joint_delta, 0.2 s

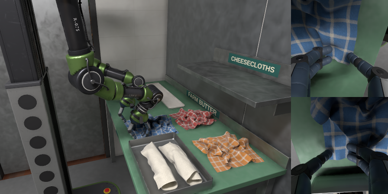R joints -20 -2 74 16 -108 19, 330 -94 817, 0 5 -100, 100 -1 0, 28, tips 0 -23 146, 12 22 147, -12 22 146. L joints -21 -3 75 16 -108 20, 320 88 817, 0 -5 -100, -100 1 0, 29, tips 0 23 145, 12 -22 147, -12 -22 146. Torso joints 818. Base. Camera 94 -923 1393, 29 88 -39, 95 -32 -1

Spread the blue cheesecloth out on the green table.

R501501495501501499495t500505498i500495498m500498500 L501502495500501499494t500495498i500505499m500503499 B500500500
